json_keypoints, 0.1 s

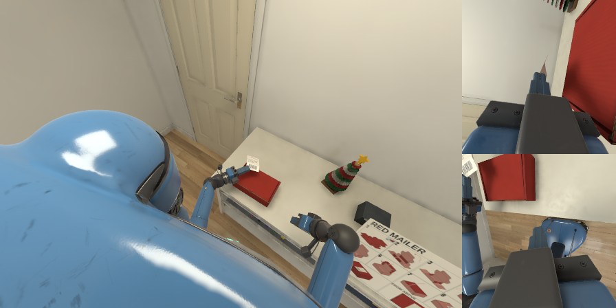R 380 -72 216, 19 43 -88, 21 -89 -39, 0. L 505 245 163, 89 -46 0, 0 0 -100, 0. Base. Camera 87 49 912, 48 36 -80, 60 -80 0
{"right": {"points": [357.0, -123.9, 322.0, 377.6, -63.1, 220.1, 381.8, -81.0, 212.2]}, "left": {"points": [398.8, 300.1, 162.2, 505.3, 244.8, 152.5, 505.3, 244.8, 172.6]}, "base": [0.0, 0.0, 0.000]}

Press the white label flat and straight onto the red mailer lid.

{"right": {"points": [358.2, -127.0, 321.1, 378.6, -65.7, 219.5, 382.9, -83.9, 211.4]}, "left": {"points": [399.9, 297.4, 162.6, 506.4, 242.2, 152.4, 506.4, 242.2, 172.8]}, "base": [0.5, -1.2, -0.001]}
